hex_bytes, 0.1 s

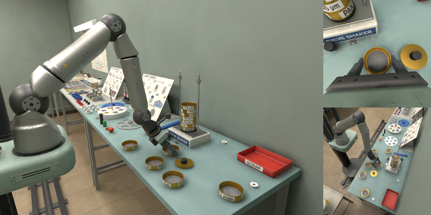R 25 475 895, 53 82 24, 41 0 -91, 79. Base. Camera 500, -1 29 96, 100 3 0

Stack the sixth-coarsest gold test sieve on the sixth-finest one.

8278007CC800800800607800800800
